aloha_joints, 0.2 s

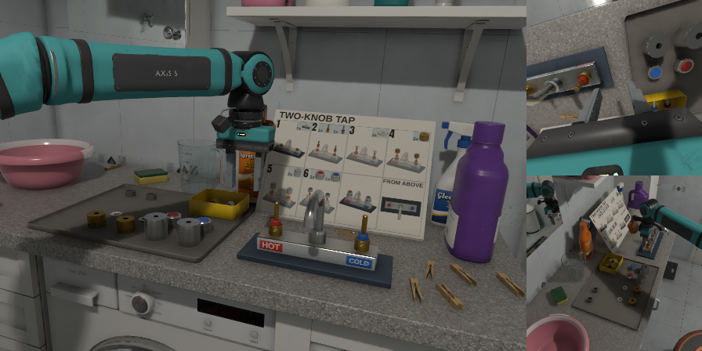R joints 24 6 83 0 90 -29, 665 -266 143, 0 0 -100, -9 100 0, 47. Camera -70 -622 381, 89 38 -26, 40 -91 4
[0.415, 0.107, 1.449, -0.002, 1.578, -0.505, 0.42]

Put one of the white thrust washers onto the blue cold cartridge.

[0.290, 0.056, 1.534, 0.002, 1.546, -0.379, 0.42]
